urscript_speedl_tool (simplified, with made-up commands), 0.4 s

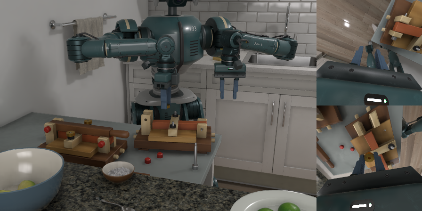R 24 384 1184, -1 100 0, 35 1 94, 27. L 259 375 1258, 0 100 0, -99 0 10, 35. Base. Camera 543, 0 31 95, 100 1 0

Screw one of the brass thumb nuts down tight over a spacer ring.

right: speedl(in_tool([-0.025, 0.167, 0.042, 0.01, -0.01, -0.58]), a=5)
right: rq_move(254)
left: speedl(in_tool([0.000, 0.000, 0.000, 0.00, 0.00, 0.00]), a=5)
left: rq_move(174)
set_base([0.000, 0.000, 0.000])
